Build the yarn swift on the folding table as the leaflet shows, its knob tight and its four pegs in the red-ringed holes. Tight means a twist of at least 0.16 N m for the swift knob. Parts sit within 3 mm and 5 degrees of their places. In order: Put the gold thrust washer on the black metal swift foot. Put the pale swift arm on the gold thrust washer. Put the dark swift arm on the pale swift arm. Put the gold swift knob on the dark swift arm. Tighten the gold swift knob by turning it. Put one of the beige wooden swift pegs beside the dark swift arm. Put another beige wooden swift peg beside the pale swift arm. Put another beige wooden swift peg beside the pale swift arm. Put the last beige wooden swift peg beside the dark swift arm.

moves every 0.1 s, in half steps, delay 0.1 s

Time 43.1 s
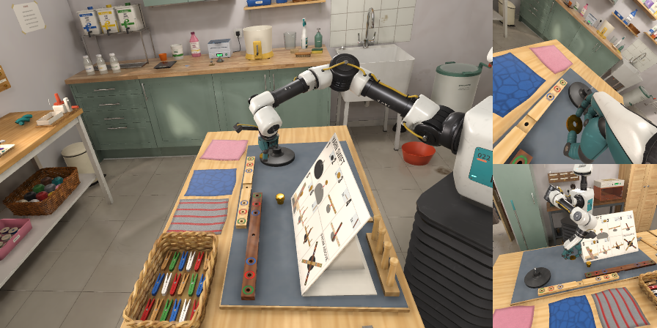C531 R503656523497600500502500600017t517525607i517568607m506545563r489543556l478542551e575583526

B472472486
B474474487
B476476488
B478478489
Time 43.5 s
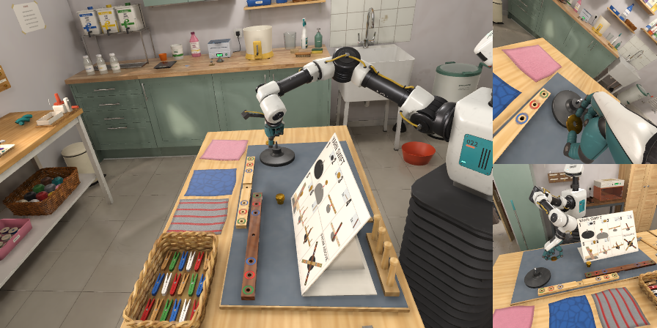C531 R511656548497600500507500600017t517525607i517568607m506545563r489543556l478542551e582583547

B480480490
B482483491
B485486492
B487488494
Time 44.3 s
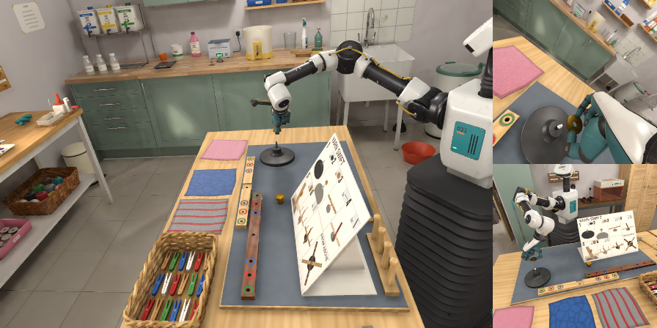C531 R519655573497600500511500599017t517525607i517568607m506545563r489543556l478542551e591582569

hold
Rt500516493
hold
hold
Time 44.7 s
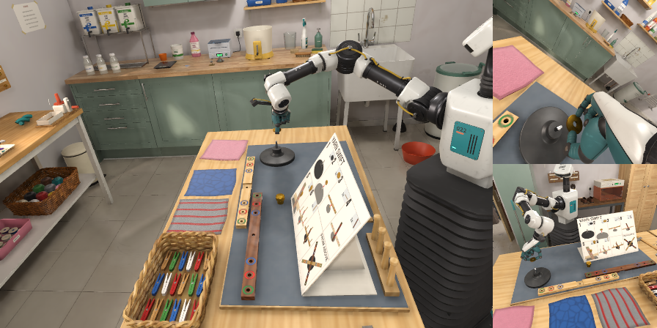C531 R519655573497600501511500599017t517525607i517568607m506545563r489543556l478542551e591582570

R500516503500494500500
R494536503500488500500
R496546504500486500500
R496538504501486501500
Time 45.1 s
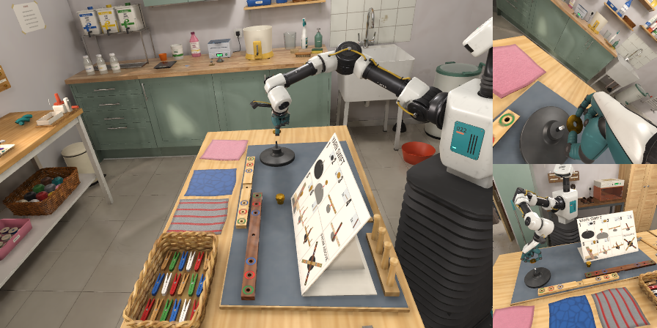C531 R519659574497600501508500600017t516525607i517568607m506545563r489543556l478542551e590584570

R500520503
hold
hold
hold
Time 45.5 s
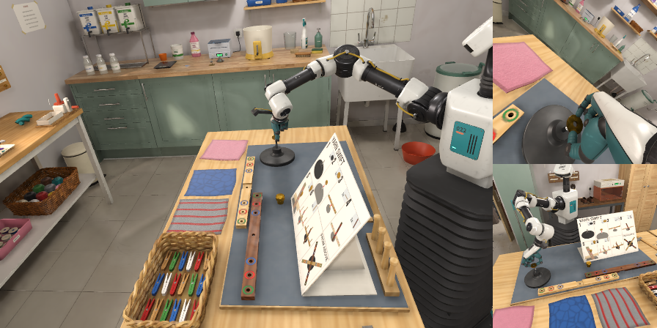C531 R518665575497600501502499600017t516525607i517568607m506545563r489543556l478542551e590586571

hold
R503498500499500501500
R503502497
R503506497
R503506497
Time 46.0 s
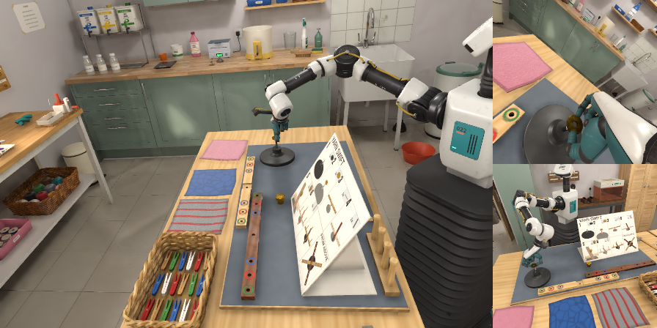C531 R518666574496600500502500600017t516525607i517568607m506545563r489543556l478542551e590587571

R504506499
R504508499
R503508500
R503508500
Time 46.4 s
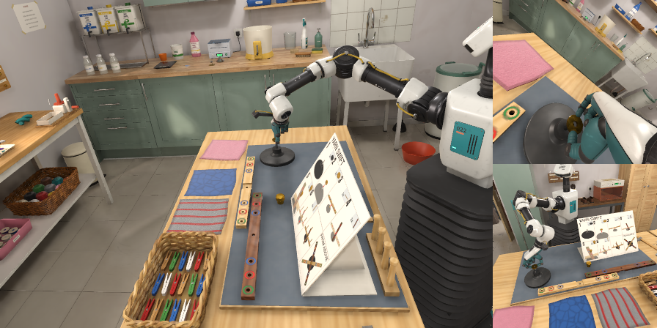C531 R518668574496600500502500600017t516525607i517568607m506545563r489543556l478542551e589587571

R503506500
R504508499
R504506499
R504506499
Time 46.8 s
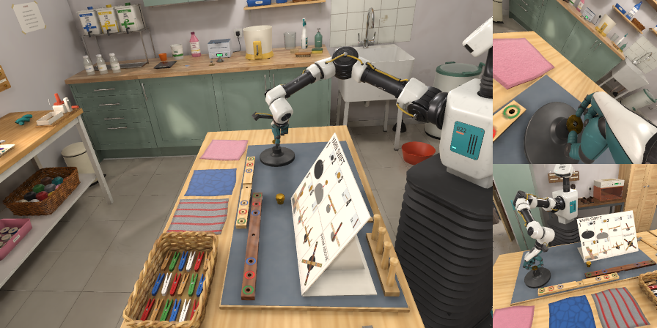C531 R518670574496600500502500600017t516525607i517568607m506545563r489543556l478542551e588588570

R503504500
R503504500
hold
R503498497
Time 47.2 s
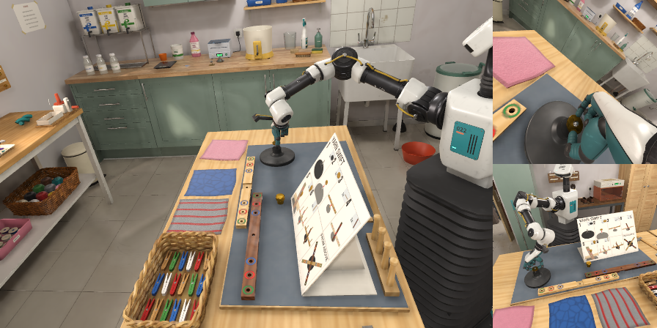C531 R518672574496600500502500600017t516525607i517568607m506545563r489543556l478542551e588588570

R503498497
R504502499
R503506500
R503508500
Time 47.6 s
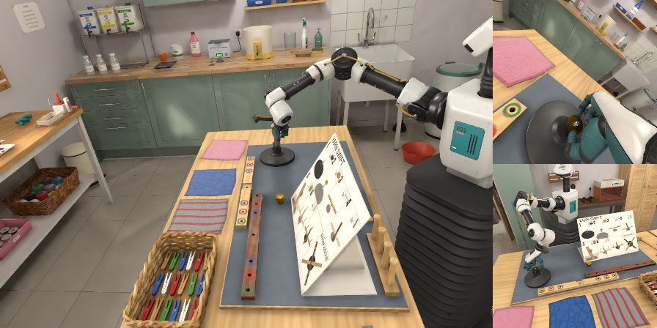C531 R518673574496600500502500600017t516525607i517568607m506545563r489543556l478542551e588588570

R503506500
R504506499
R504506499
R504506499
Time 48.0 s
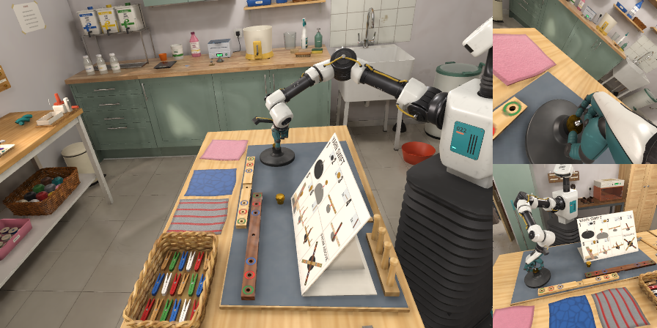C531 R518675574496600500502500600017t516525607i517568607m506545563r489543556l478542551e587589569

R503506500
R503506500
R503504500
hold
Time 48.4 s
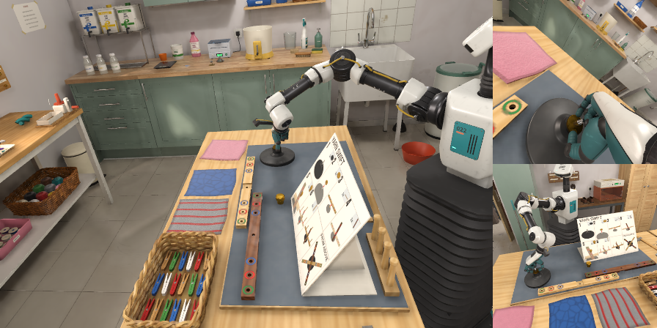C531 R518677574496600500502500600017t516525607i517568607m506545563r489543556l478542551e586590569

Rt502516493i502486495
hold
hold
Rt501508497i501492497
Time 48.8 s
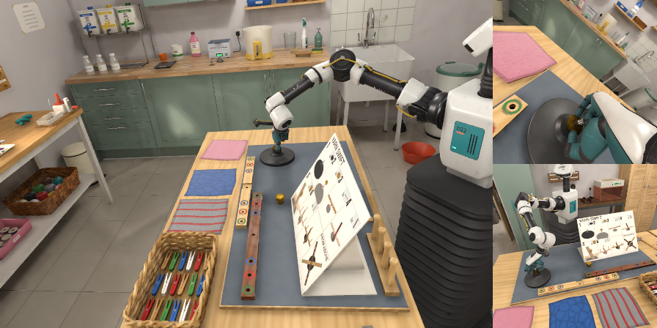C531 R518677574496600500502500600017t516525607i517569608m506545563r489543556l478542551e586590568

Rt499500500i500500499
Rt500498500i500502500
Rt499495501i499504500
Rt498491501i499509500m500500502r500499502l500499501
Rt499493500m500497505r501496503l501498505
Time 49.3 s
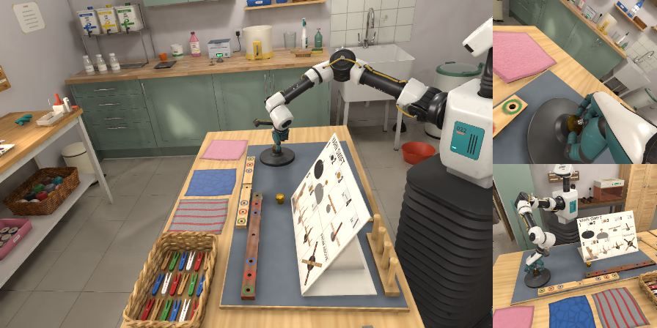C531 R518677574496600500502500600020t515523607i517571608m506545563r489543556l478542551e586590568

Rt501497499i500504499m500500507r500499505l500499503
Ri500501500m500498509r500499503l501498503
Rm500501511r500501505l501498503
hold
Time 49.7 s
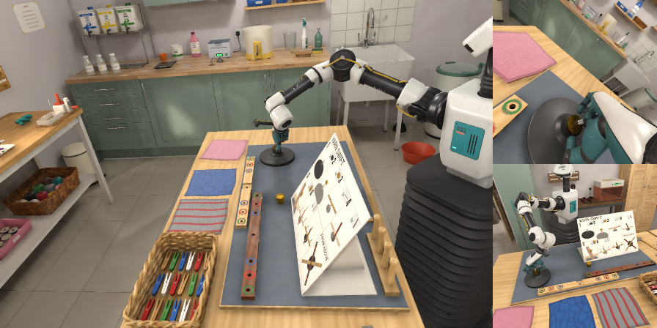C531 R518677574496600500502500600029t515516607i516577607m506543570r490541560l478540555e586590568

Rm500502506r500501503l500500502
Rm500501501r500500502l500500501
R503488497m500500497l500500501
R504472499m500499496l500500501
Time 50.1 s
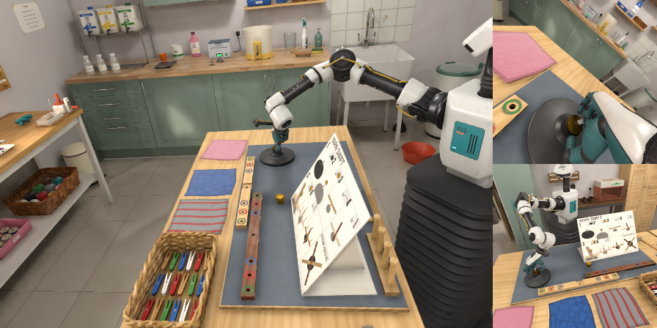C531 R518677574496600500502500600029t516517607i516578608m506544579r490541564l478539558e586590568

R504454499r500499501
R504440499l500501501
R504436499
R503438500
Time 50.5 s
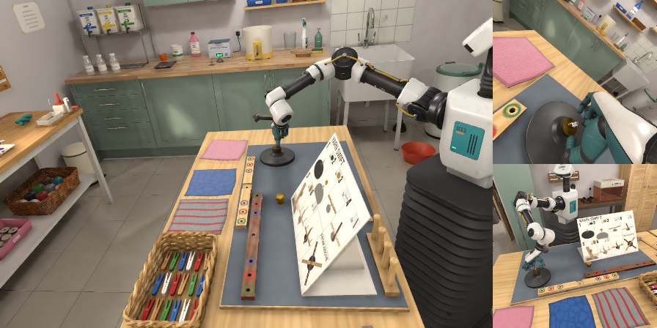C531 R518669574496600500501500600029t516517607i516578608m506543575r490540566l478539559e589587571

R503456500l501500500
R503476500
hold
hold
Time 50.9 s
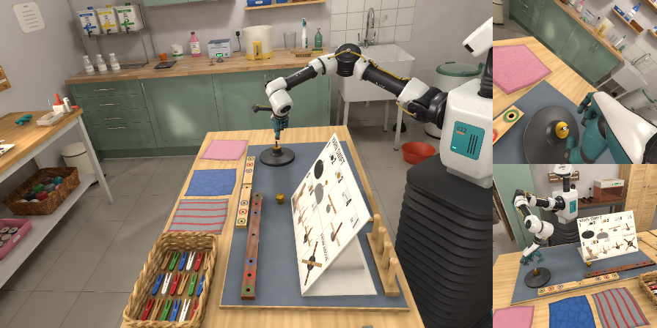C531 R518662574496600500502500600029t516517607i516578608m506543575r490540566l479539559e591586572

hold
Rt501499501i500501502
Rt502495508i500506510m499501511
Rt503487515i502517516m498512532
Rt498478515i504523513m499542547
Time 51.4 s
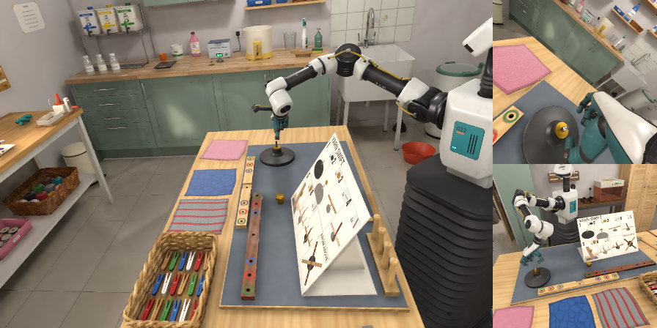C531 R518662574496600500502500600034t517513612i516583615m506543582r490540566l479539559e591586572

Rt499478508i507518505m501554537
Rt498486502i506509501m502549517
Rt499494499i504503500m501527502
Rt499497499
